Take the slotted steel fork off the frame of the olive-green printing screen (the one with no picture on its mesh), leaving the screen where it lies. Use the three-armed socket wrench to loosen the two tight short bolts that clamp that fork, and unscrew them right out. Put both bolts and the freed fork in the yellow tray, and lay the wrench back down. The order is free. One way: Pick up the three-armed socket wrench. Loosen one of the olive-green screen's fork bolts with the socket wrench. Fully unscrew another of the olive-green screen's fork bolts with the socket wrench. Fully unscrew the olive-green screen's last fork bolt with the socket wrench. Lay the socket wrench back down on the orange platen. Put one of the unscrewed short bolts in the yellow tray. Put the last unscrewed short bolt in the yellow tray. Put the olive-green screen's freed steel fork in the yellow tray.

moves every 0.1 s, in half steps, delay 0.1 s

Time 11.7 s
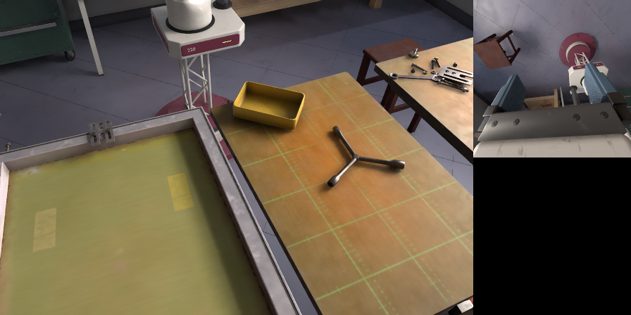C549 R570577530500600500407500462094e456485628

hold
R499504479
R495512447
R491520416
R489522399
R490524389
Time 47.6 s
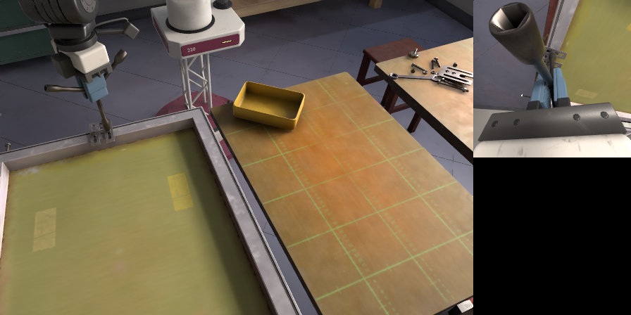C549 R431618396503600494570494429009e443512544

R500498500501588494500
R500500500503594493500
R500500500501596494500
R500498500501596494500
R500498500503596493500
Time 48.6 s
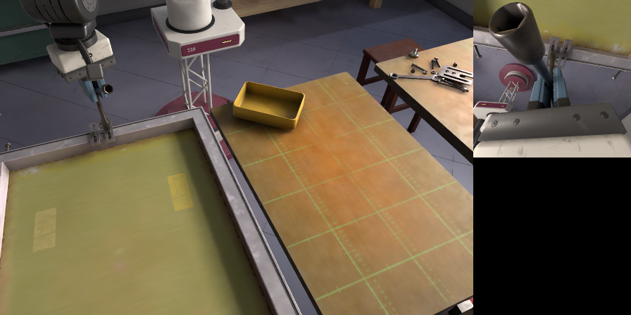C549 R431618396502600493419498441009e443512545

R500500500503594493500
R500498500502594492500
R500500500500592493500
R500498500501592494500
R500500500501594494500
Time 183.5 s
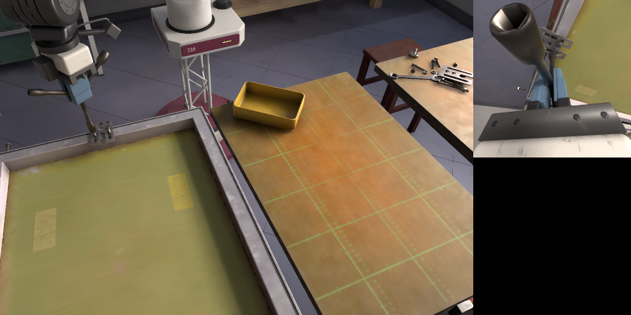C549 R424617393502600494578495438009e440511541

R501496502502556496500
R500498500501574494500e499492498
R500498500501588494500
R500502500503594493500
R500500500503596493500
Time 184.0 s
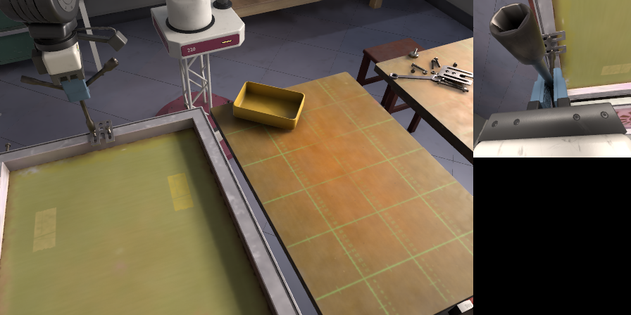C549 R424616394503600494525493404009e440509541

R500498500501596494500
R501498502501596494500
R501500502503596493500
R500500500503594493500
R500500500501592494500
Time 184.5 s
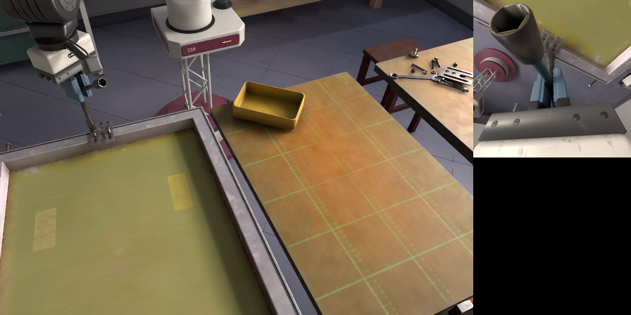C549 R424616394503600493440496420009e440509542

R500500500501592494500
R500500500500594493500
R500498500500594493500
R500498500501592494500
R500500500503592493500
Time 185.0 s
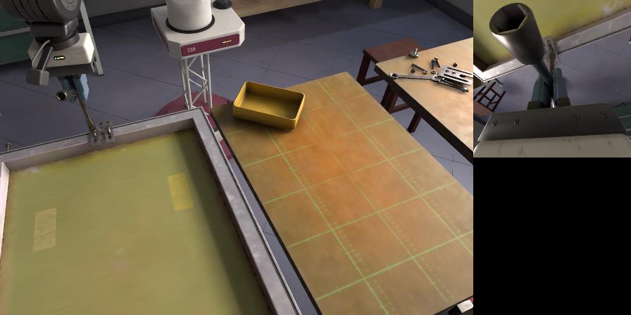C549 R424616394502600492400502494009e440509542

R500498500503594493500
R500498500501594494500
R500500500501592494500
R500500500501592494500
R499498498501594494500
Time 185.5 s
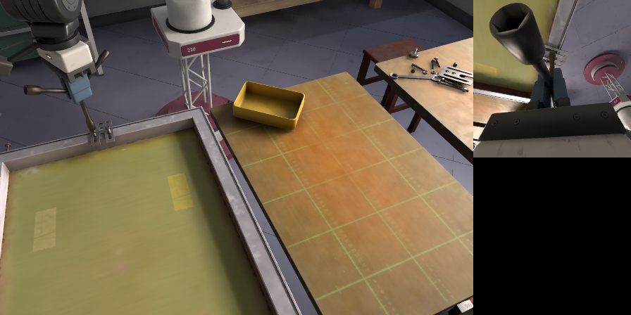C549 R424616394501600493431506573009e440509542

R500498500500594493500
R496500500502598487500
R488500503502604477500
R486502508499608472500
R487502513495610473500
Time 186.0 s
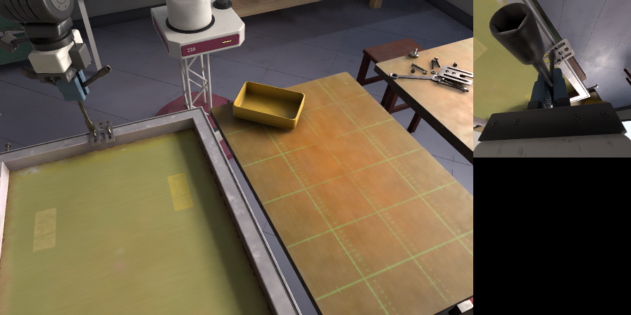C549 R422616394508599492518507598009e439510542

R492500517491604475500
R496502521488594477500
R499504522486580481500
R501506521483564484500
R501504513488540491500
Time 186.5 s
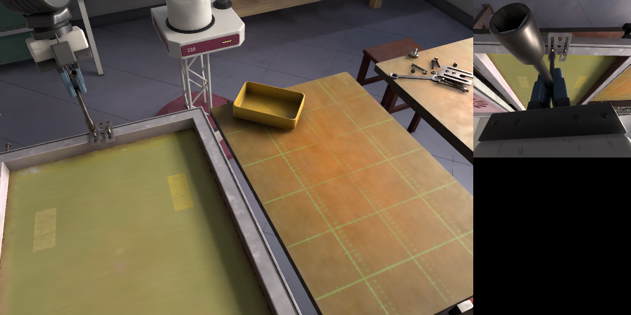C549 R421618399514595471587502549009e437504552

R501506506
R502506499
R502502496502500499500
R504500491506500501500
R506498487512500504500
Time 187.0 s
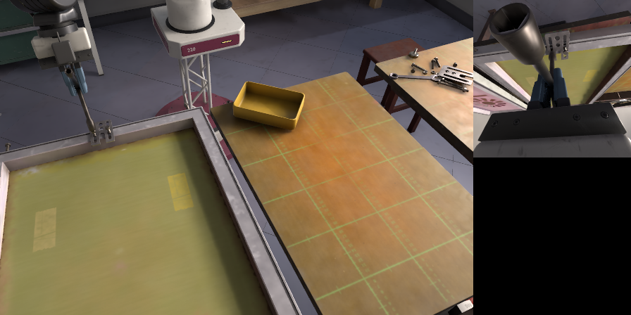C549 R421618399513593467593501538009e438503555

R507498484519500507500
R507496484520500509500
R507498484519500507500
R505498485519500507500
R503500486519500507500
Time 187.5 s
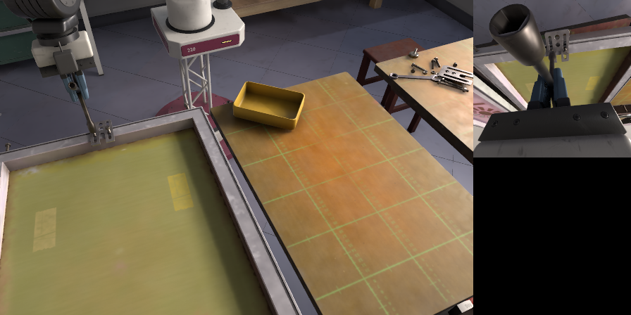C549 R423618396506598483593501537009e439507548

R504502488519500507500
R504500491513500506500
R502500496507500503500
hold
hold
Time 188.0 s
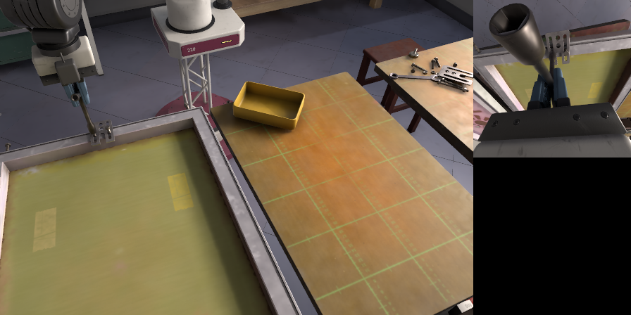C549 R424618393501600494593501537009e440510541

R500500500499476503500
R500500500499450503500
R501498502499430503500
R500498500499416506500
R500498500497408507500
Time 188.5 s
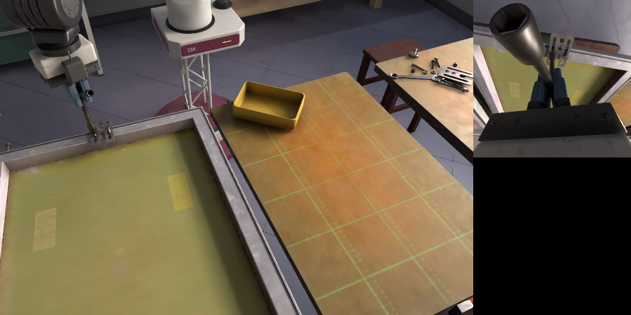C549 R424618393501600494570503571009e440511541

R500500500499404506500
R500498500499404506500
R500500500498404508500
R501498502497402507500
R500500500499402506500
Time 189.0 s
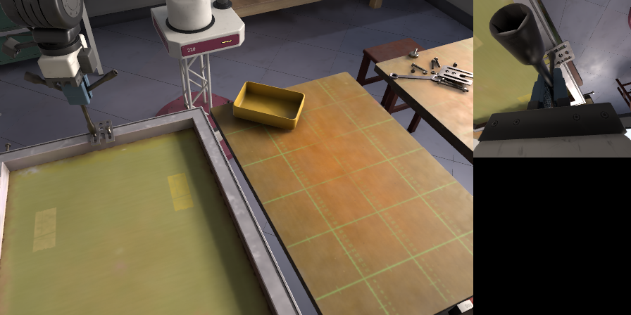C549 R424618393501600493488507599009e440510541

R500498500499404506500
R500500500497406507500
R500498500497406507500e500492500
R500498500500406507500
R500500500499408506500
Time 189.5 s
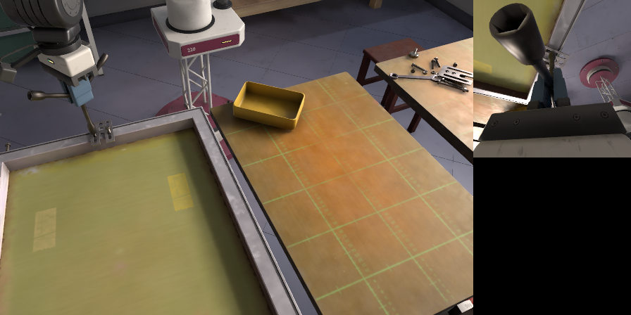C549 R424618393501600493415505553009e440510541

R500498500497408507500
R500498500497406507500
R500498500499406506500
R500500500499408506500
R500500500497408507500
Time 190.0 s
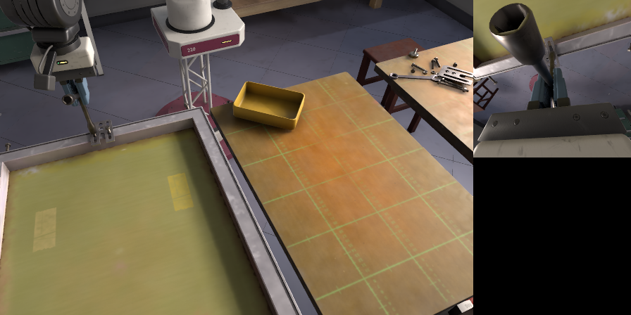C549 R424618393503600493405500469009e440510541

R500498500497406507500
R500498500499406506500
R500500500500406507500
R500500500497404507500
R500498500497402507500
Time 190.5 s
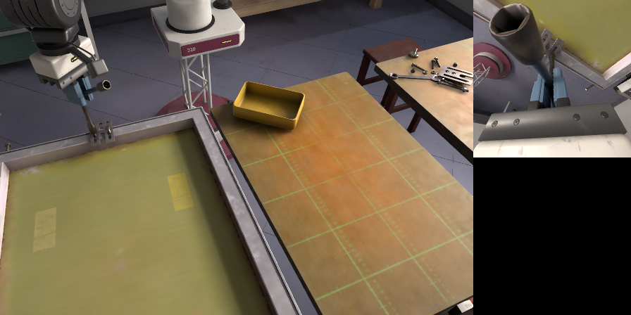C549 R424618393503600493463495407009e440510541

R500498500497406507500
R500500500499416506500
R500500500500434504500
R500498500
R500494500500496500500
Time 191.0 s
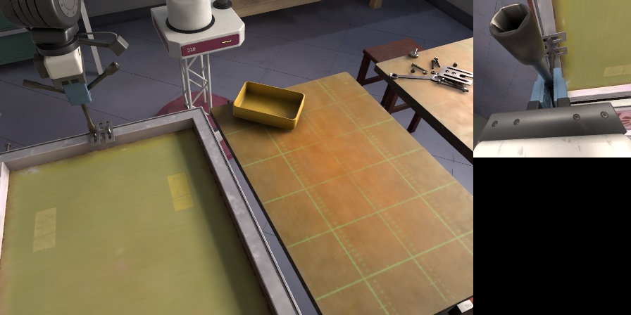C549 R424618393503600494535494407009e440510541

R500490500
R500488500
R500490500500502500500
hold
hold
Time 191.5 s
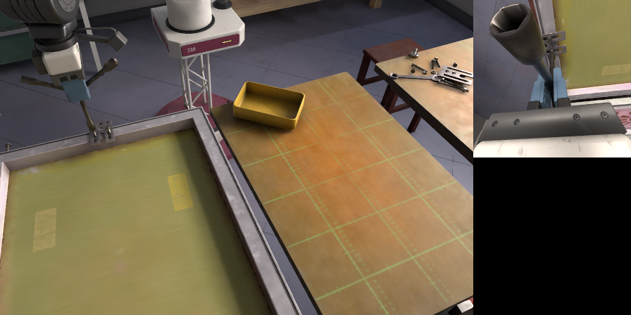C549 R424616393503600494534493406009e440510541

hold
R501486502
R506472501
R519464500500498504500
R537470499501498509500
R558478495499498514500
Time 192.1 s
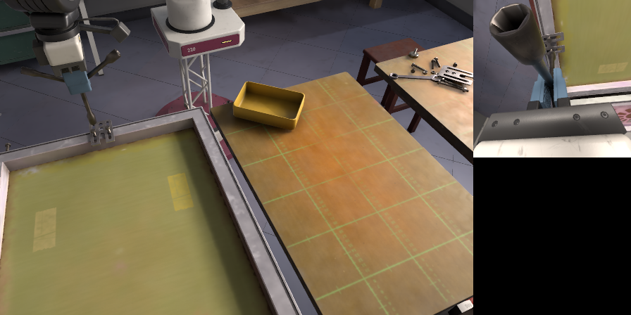C549 R427611394501600494535494406009e441509543

R575490492500498519500
R596498488499496522500
R609504487498496523500
R615508485496496524500
R616508483494496525500
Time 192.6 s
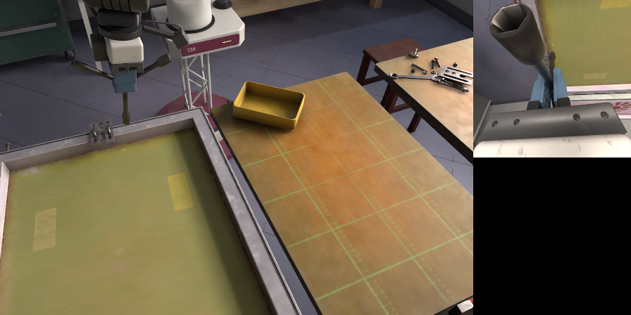C549 R450610391482598493538500407009e452509542

R618508481493494523500
R619508483490492522500
R619510483488492522500
R618508481487492520500
R618506481487492520500
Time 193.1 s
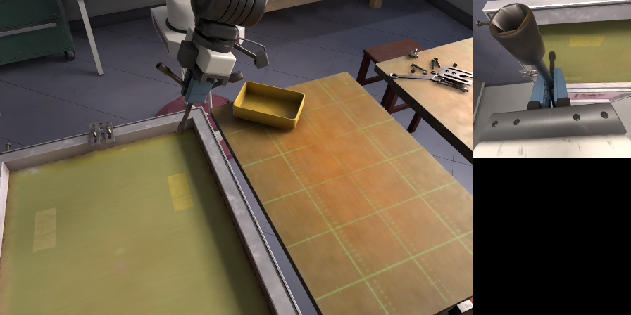C549 R479612387464592484543501410009e469512539

R621506482484490519500
R621508482483490518500
R618506481482488516500
R619506480480488517500
R621508479479486515500
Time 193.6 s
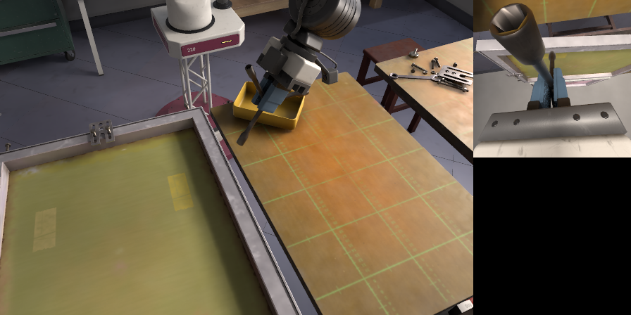C549 R511613382451581467551496414009e486518536

R621508479480486513500
R619506480479484511500
R621508482479484511500e562524490
R622508481477482509500
R615526481476482507500
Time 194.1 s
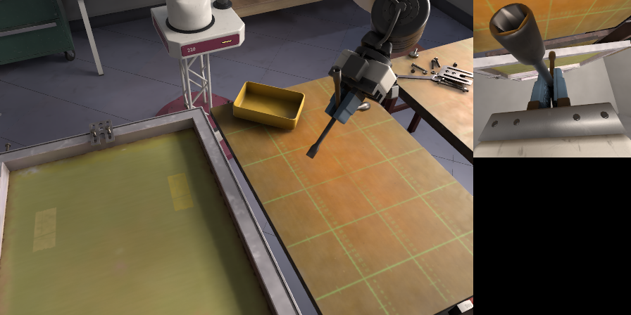C549 R548616376448564444564486424009e503526533

R603540484477482505500
R573556488482482504500
R542560493485486502500
R516556495489490502500
R505548497494494501500
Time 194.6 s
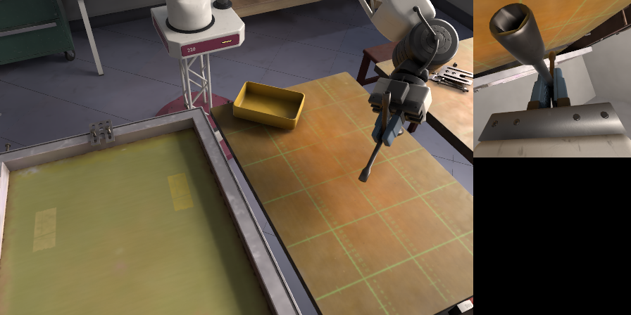C549 R568629373455551427575477438009e515535529

R500534500
R500530500500498500500
R500520500
R500516500
R500508500
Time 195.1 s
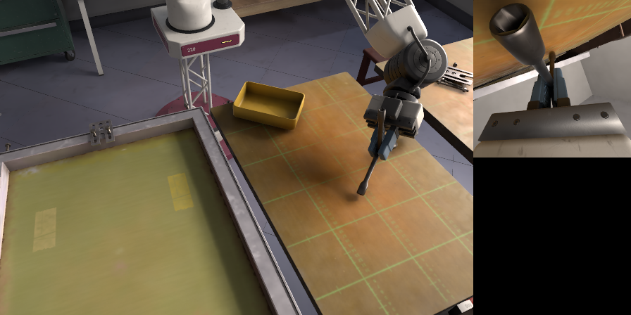C549 R568637372457549425577476440009e517538527

hold
hold
R498504501500500500510
R498504501500500500505
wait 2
R500494500499502503500
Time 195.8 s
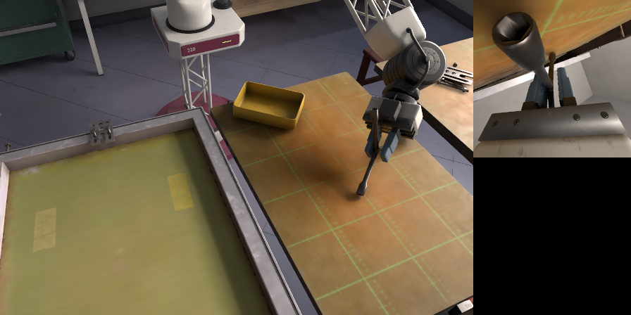C549 R568638373457549425576476440017e517539527

R498486501494502506500
R497476502490502506500
R494468506487504510500
R494464506486504511500
R495466508486504511500
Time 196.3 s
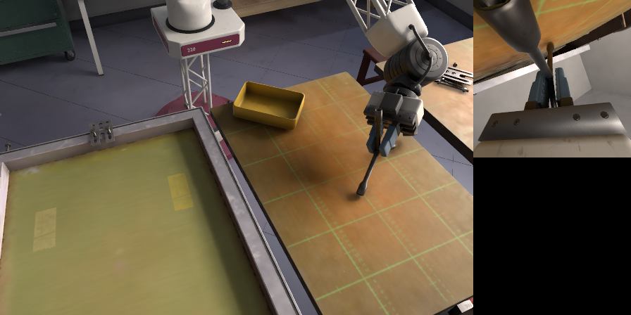C549 R567633373453542423576476440014e517538528

R495470508487504510500
R499478506491504508500
R498488501494502506500
R498496501
hold
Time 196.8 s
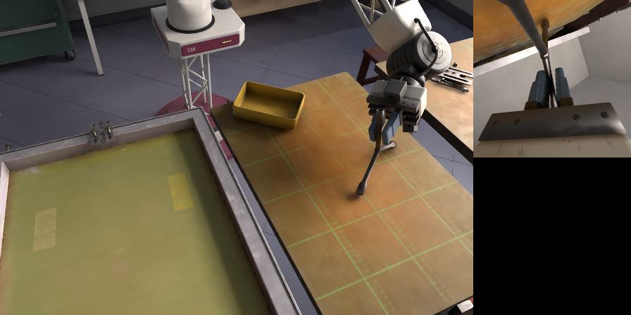C549 R567626375448530421577476440014e518537530

hold
R500500500500500500496
hold
R500500500500500500496
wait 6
R500500500500500500497
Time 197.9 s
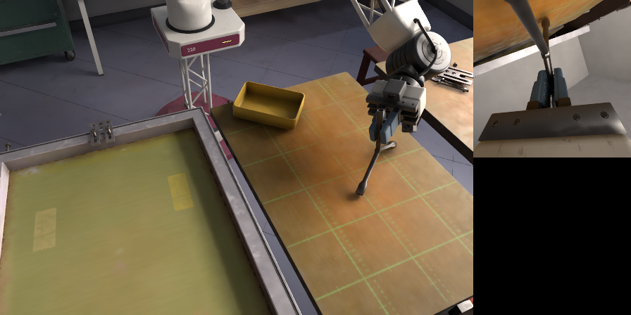C549 R566626375447530420577476440010e518537530

hold
hold
hold
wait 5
R493502507491500489500
R484506512482500478500
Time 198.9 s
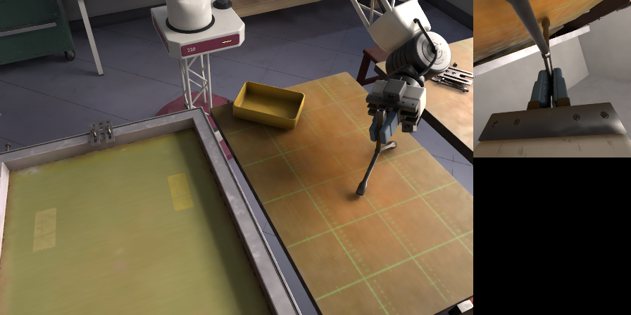C549 R566626375448530420576475440009e518537530

R482508516480500475500
R483510515482504474500
R485510514490516476500
R487508510497526476500
R489508509501532476500
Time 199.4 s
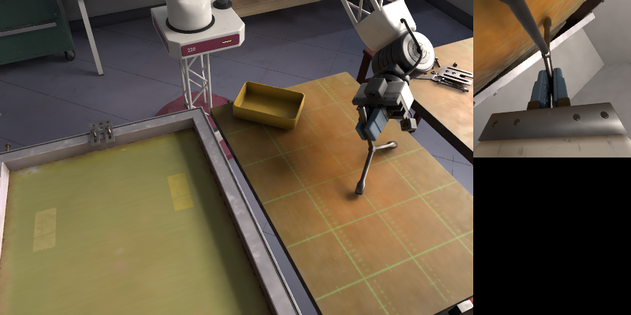C549 R562628379448530420563450441009e515534532

R489510509503532475500
R491510508505532474500
R491510508508534474500
R491512508508534474500
R489512509508534471500
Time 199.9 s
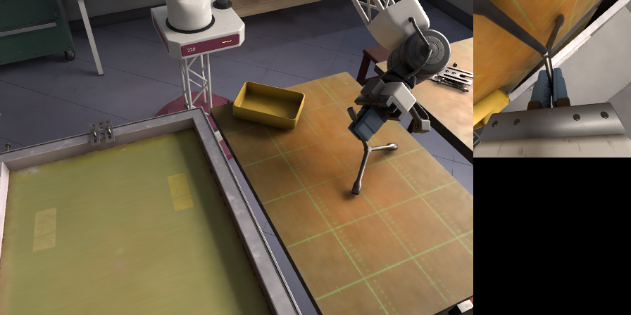C549 R559631381437545437533442426008e516536530

R489514509510532470500
R489516509510532470500
R489518509512532469500
R489520509513530468500
R491520508513528468500
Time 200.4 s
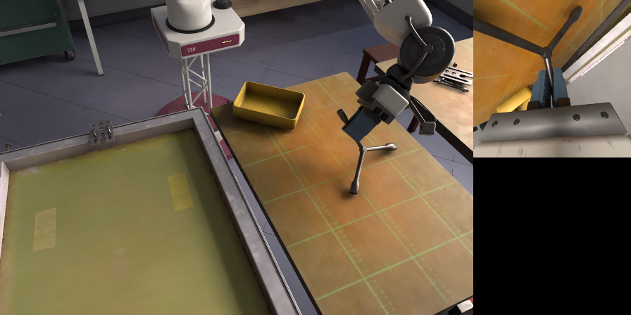C549 R557634383437567461492445417009e515538526

R493522507513524468500
R493524507514522466500
R493522507514520466500
R493520507514516466500
R493520507511514465500
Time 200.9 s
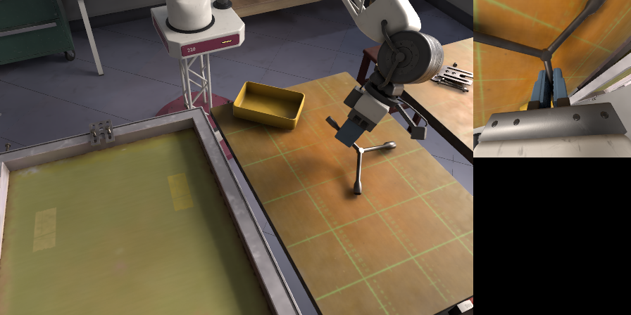C549 R555639385455588483458462418008e509538523

R494520506511512465500
R498520504511510465500
R497520502508508471500
R498518504505504478500
R498516501503502482500
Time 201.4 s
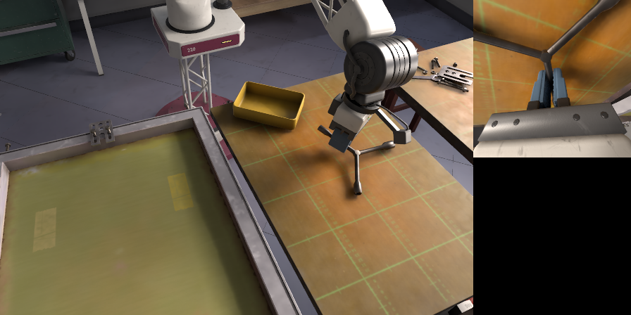C549 R554645387485599495440487421009e502536521

R498516501503502482500
R500516500505502481500
R500516500504502483515
R498510501504500491500
R498504501501500497500
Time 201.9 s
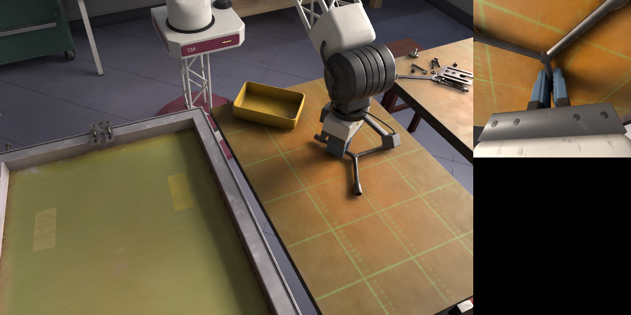C549 R554649387501600498438499421009e498536520

hold
R498502501500500500500
hold
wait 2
R498476501500504500500
R489448502500506500496
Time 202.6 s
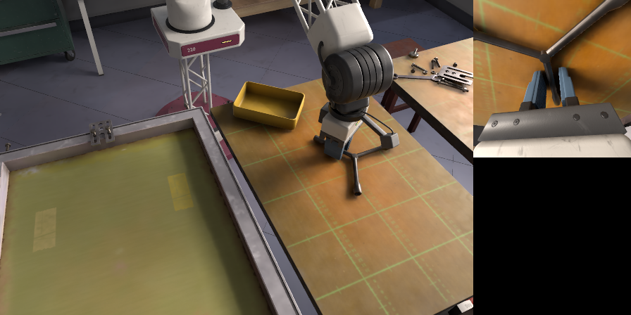C549 R554649387502600499438500421023e498536520

R462432500500510500500
R433442501500512500500
R408456503499512498500
R393472502497512499500
R384488503500514500500
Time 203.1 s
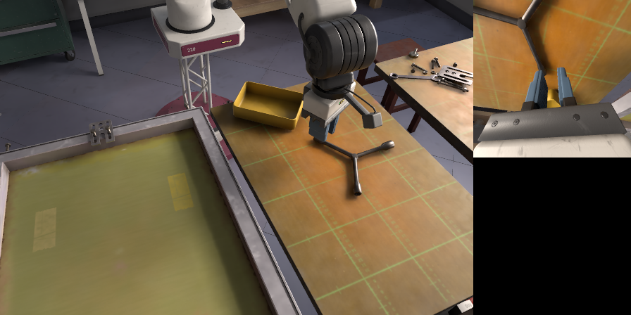C549 R541635388502600498431500427019e490528526

R383488504500514500500
R383490504500512500500
R384490503498512501500
R383490504498514501500
R383488504500514500500
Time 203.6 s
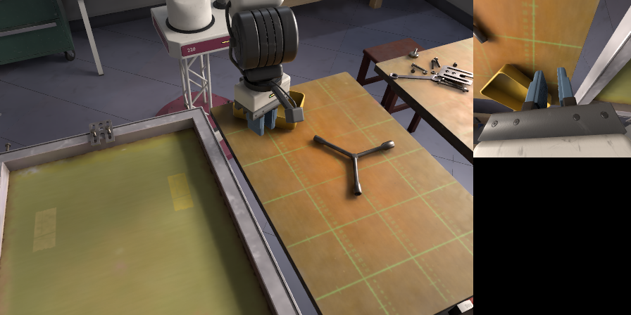C549 R509632388502600497423500436019e475521530

R384490503500514500500
R384490503500514500500
R383490504500514500500
R382490502498514501500
R384490503497512499500
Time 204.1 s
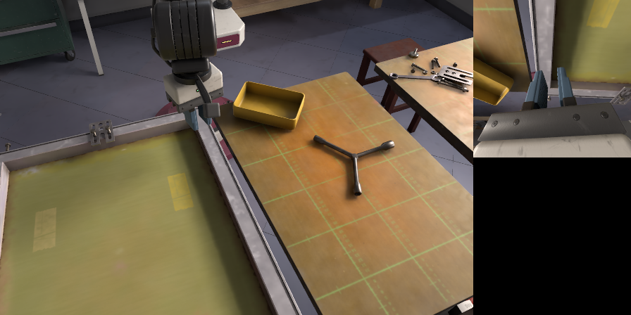C549 R477629389503600496415500447019e461516534

R384490503499512498500
R384488503500514500500e454486505
R384490503498514501500
R394492504498512501500
R411492503500510500500
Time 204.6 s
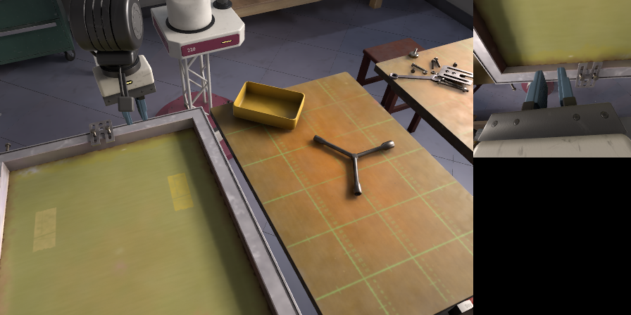C549 R446627390503600494409500458019e448513536

R428494502500508500500
R442496501500508500500
R453496501
R468496501500504500500
R482498502
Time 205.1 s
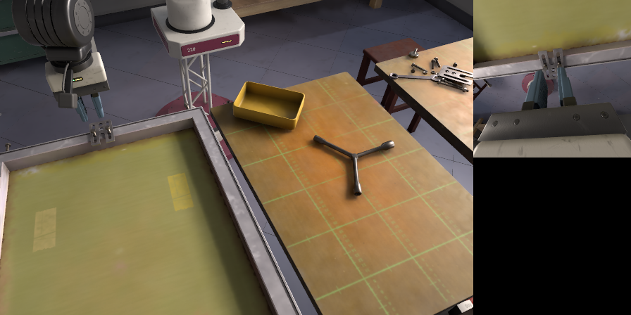C549 R427625390502600494406500465019e441513537

hold
R500500500
R500500500
R500502500
R499516503
R499532506
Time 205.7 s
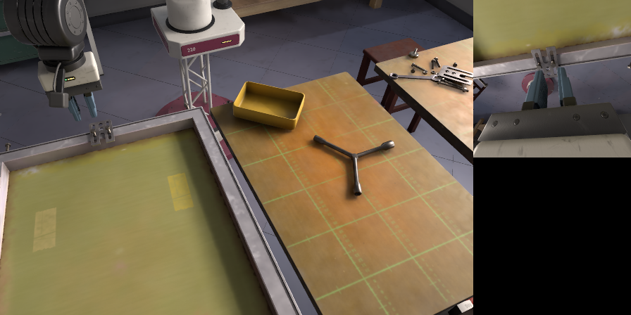C549 R425625391502600494406500466019e440513537

R497542507
R497542507
R499536506
R499530503
R500522500
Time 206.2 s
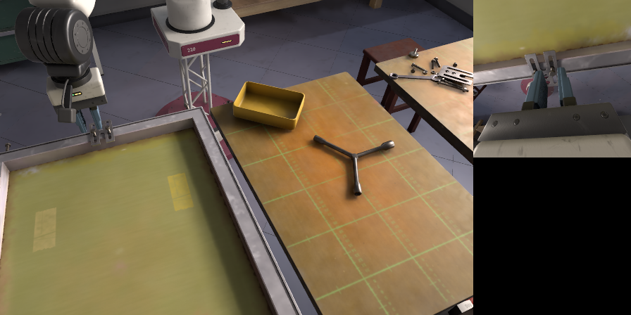C549 R424635392502600494406500466019e439515535

R502518499
R502510499
R500506500
R499502498
R500502500498500501493
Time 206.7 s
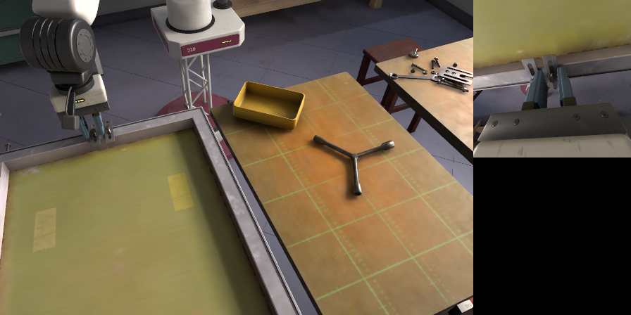C549 R424639392502600494406500466019e439517533

hold
R500500500500500500500
hold
R500500500500500500496
hold
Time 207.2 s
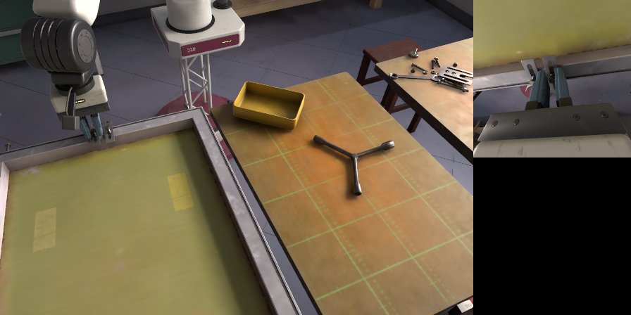C549 R424639392502600493406500466009e439517533

R500500500500500500497
hold
R500498500500500500497
R500496500
R500494500
R500492500
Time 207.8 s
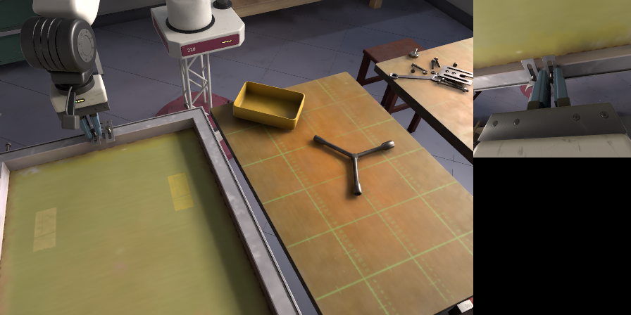C549 R424639392502600493406499466009e439516534

R500492500
hold
R500498500
hold
hold
R501484502
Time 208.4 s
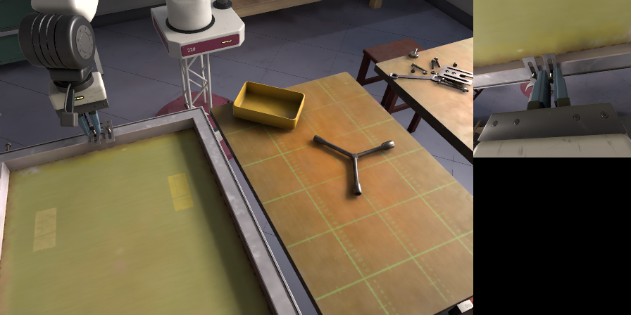C549 R424637392502600493406499466009e439516534

R502468503500502500500
R516456507502506499500
R534460514502512499500
R560468522502518499500
R583480529504520500500
